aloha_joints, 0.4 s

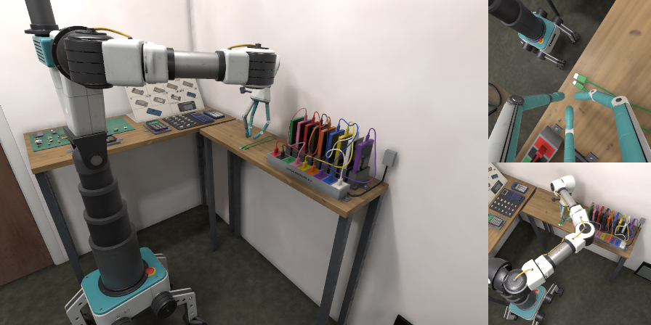R joints 87 30 -91 84 100 -96 55, 579 -140 920, -30 1 -95, 95 -1 -30, 21, tips 0 -17 199, 14 8 199, -15 8 199. Torso joints 382. Base. Camera -151 -924 1358, 58 66 -47, 75 -66 0
[1.512, 0.522, -1.588, 1.458, 1.753, -1.681, 0.958, 0.12, 0.000, -0.017, 0.199, 0.014, 0.008, 0.199, -0.015, 0.008, 0.199, 0.382, 0.000, 0.000, 0.000]

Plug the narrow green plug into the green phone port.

[1.489, 0.469, -1.591, 1.377, 1.743, -1.679, 0.928, 0.12, 0.000, -0.017, 0.199, 0.014, 0.008, 0.199, -0.015, 0.008, 0.200, 0.382, 0.000, 0.000, 0.000]
